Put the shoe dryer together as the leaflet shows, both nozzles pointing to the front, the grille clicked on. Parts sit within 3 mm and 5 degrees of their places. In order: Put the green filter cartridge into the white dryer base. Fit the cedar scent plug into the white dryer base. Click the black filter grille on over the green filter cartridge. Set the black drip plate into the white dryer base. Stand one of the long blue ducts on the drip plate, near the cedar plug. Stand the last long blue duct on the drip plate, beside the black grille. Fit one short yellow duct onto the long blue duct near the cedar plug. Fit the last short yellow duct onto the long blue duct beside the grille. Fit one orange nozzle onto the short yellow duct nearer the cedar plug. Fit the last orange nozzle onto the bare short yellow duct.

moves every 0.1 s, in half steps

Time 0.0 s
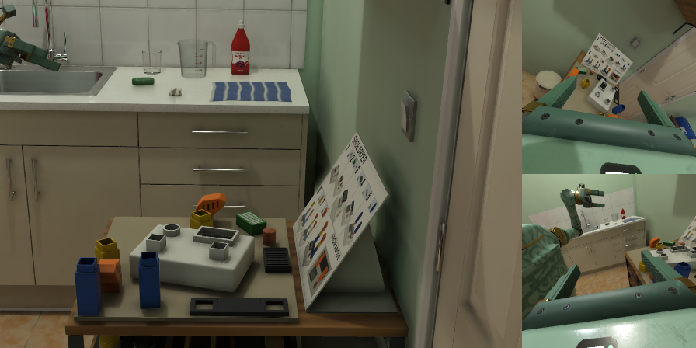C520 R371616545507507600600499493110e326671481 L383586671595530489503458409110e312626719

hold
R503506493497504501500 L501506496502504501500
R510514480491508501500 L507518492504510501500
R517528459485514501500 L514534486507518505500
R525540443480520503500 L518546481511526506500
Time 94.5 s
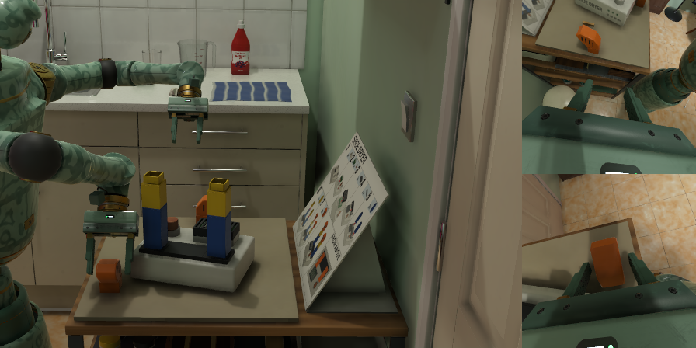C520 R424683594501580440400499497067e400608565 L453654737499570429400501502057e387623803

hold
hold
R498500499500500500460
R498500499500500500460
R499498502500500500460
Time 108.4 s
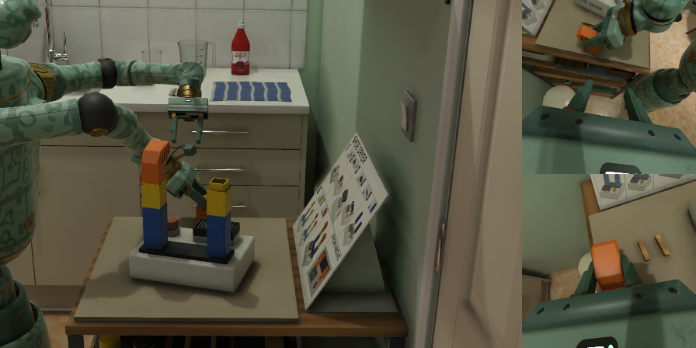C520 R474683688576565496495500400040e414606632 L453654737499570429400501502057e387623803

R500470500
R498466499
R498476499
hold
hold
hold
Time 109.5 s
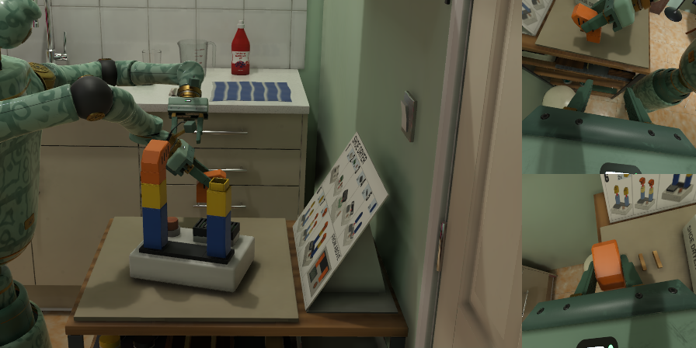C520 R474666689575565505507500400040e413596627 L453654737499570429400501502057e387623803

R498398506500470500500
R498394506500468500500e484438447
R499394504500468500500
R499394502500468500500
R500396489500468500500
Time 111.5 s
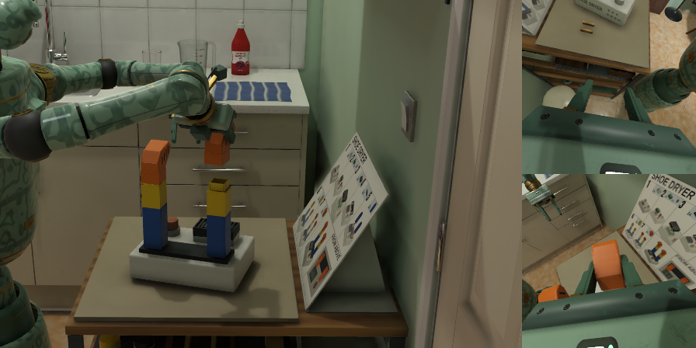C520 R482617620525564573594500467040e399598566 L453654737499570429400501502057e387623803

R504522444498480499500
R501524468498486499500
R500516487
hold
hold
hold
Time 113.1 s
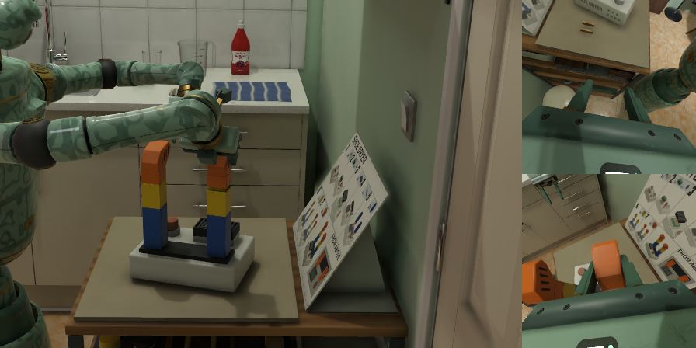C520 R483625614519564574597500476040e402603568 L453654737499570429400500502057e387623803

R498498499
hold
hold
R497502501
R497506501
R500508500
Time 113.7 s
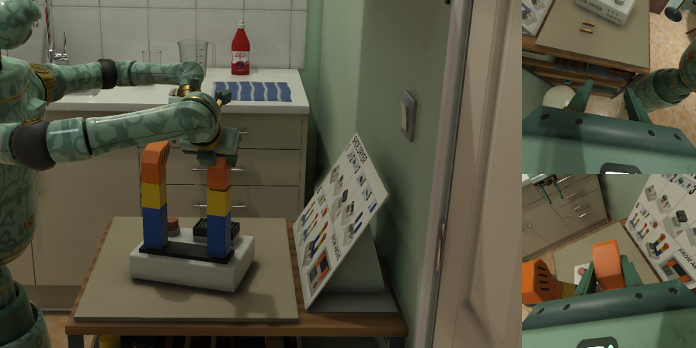C520 R483626614518564574597500476040e401603568 L453654737499570429400501502057e387623803

R500506500
hold
R498500499500500500517
R498500499
hold
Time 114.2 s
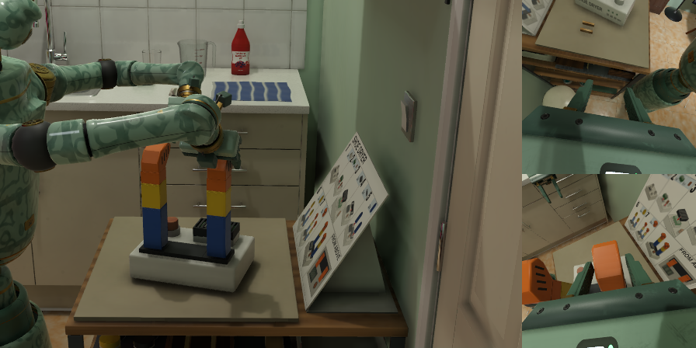C520 R483627614518564574597500476057e402604568 L453654737499570429400501502057e387623803

hold
R498496499
R496482492
R494466483
R492450476
R488438468
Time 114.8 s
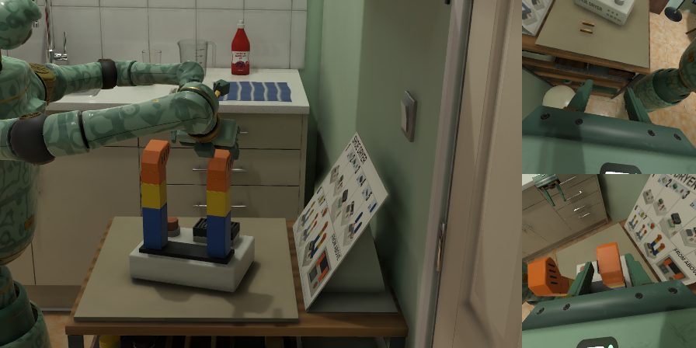C520 R482619610519564574597500476057e401600568 L453654737499570429400501502057e387623803

R470436461
R450440456500500500540e455466460
R437456457500500500540
R434470465500500500536
R450484475
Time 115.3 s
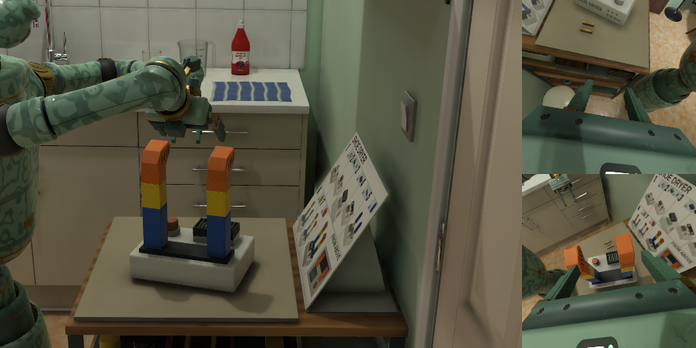C520 R468607599519564574597500475110e390594558 L453654737499570429400501502057e387623803

R466488483
R481494493
hold
hold
hold
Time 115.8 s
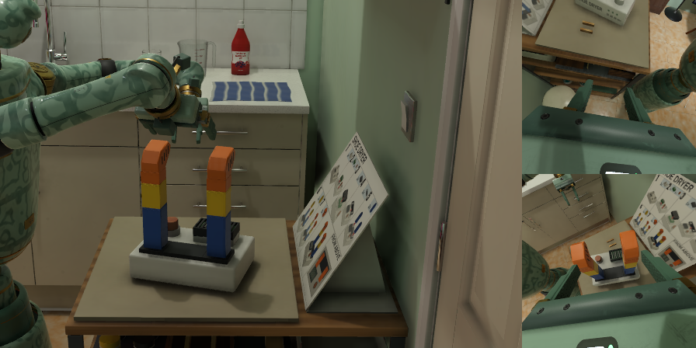C520 R465606598519564574597500475110e386594554 L453654737499570429400500502057e387623803

hold
R498498499
hold
hold
hold
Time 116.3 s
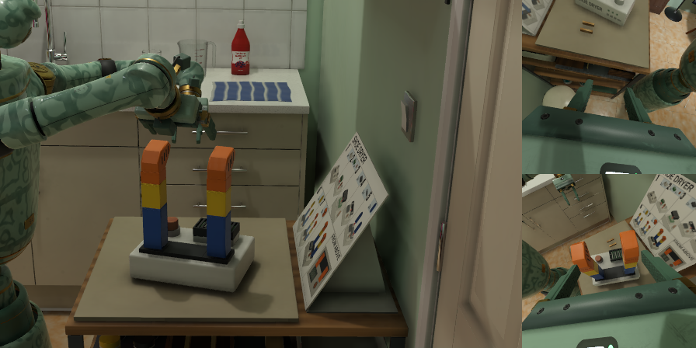C520 R465606598519564574597500476110e386594554 L453654737499570429400501502057e387623803

hold
hold
hold
hold
hold
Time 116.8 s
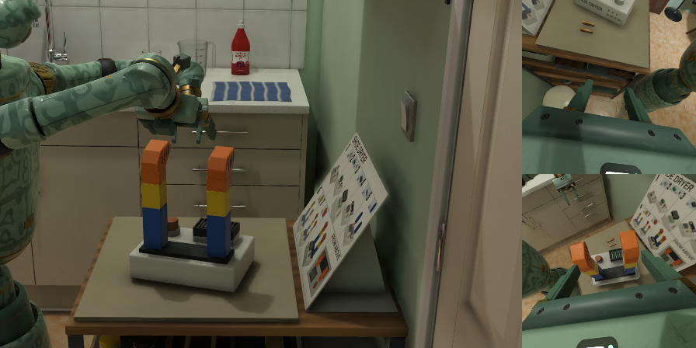C520 R465606598519564574597500476110e386594554 L453654737499570429400501502057e387623803

done
